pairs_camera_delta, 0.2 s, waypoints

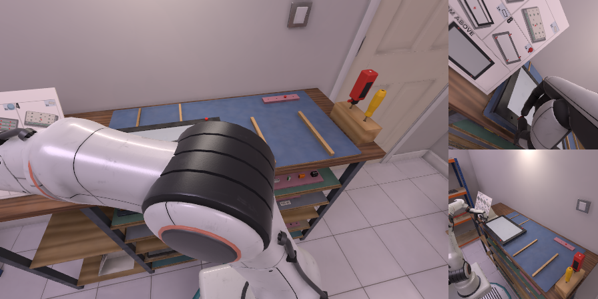R -347 82 565, 34 61 72, -6 -75 66, 0, tips 25 52 155, 26 80 157, 9 64 92, -15 60 82, -31 59 74. Base. Head -11 46. Camera 538, 0 -70 -72

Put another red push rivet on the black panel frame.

position x=+0 y=+0 z=+1 rotation rx=+0.1 ry=+0.3 rz=+0.2 grip=+1 thumb thumb_x=+1 thumb_y=+4 thumb_z=-2 index index_x=+0 index_y=-3 index_z=-2 middle middle_x=+0 middle_y=-1 middle_z=+1 ring ring_x=+0 ring_y=+0 ring_z=+0 little little_x=+1 little_y=+0 little_z=+0
